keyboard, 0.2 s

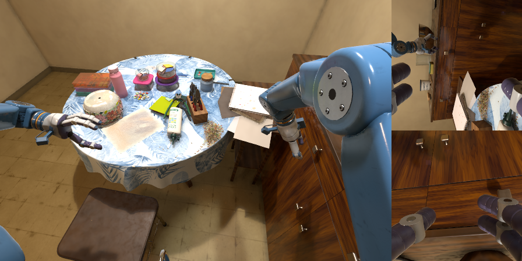R 353 520 383, 55 82 -14, 24 0 97, 42, tips 0 -30 145, 12 29 147, -12 29 147. L -322 454 385, 95 28 -14, -28 96 -4, 91, tips 0 55 146, 12 -54 147, -12 -54 147. Head 9 47. Camera 1511, 0 74 67, 100 0 0

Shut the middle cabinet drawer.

esc
